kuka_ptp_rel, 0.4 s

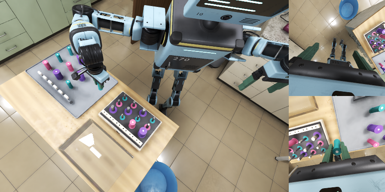R joints 104 100 -68 123 99 -101 63, 310 -487 1053, 0 0 -100, -62 -79 0, 23. L joints 144 28 -77 91 -59 115 -107, 413 129 1285, 0 0 -100, 0 -100 0, 110. Torso joints 445. Base. Camera 695 -343 1692, -46 11 -88, -1 99 13

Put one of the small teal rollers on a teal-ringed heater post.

R: PTP_REL {A1 -1.04, A2 -17.68, A3 2.23, A4 -4.11, A5 -2.53, A6 -2.98, A7 12.95}
R: GRIP(12.1)
